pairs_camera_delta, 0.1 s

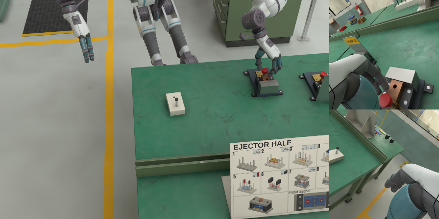R -353 -272 1746, 2 69 72, 39 66 -65, 119, tips 21 -14 152, 30 130 154, 6 130 155. L 487 -194 1887, 0 70 71, -80 -42 42, 38, tips 22 -29 153, 33 -87 154, 9 -87 154. Base. Camera 1326, -2 -69 -72

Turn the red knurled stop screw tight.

R: position x=+1 y=+0 z=+0 rotation rx=+0.0 ry=+0.1 rz=-0.1 | L: position x=+1 y=+1 z=-1 rotation rx=+0.3 ry=-17.5 rz=-19.2 grip=+1 thumb thumb_x=+0 thumb_y=+1 thumb_z=+0 index index_x=+0 index_y=+0 index_z=+0 middle middle_x=+0 middle_y=+0 middle_z=+0 | base forward=+0 left=+0 turn_left=+0.0
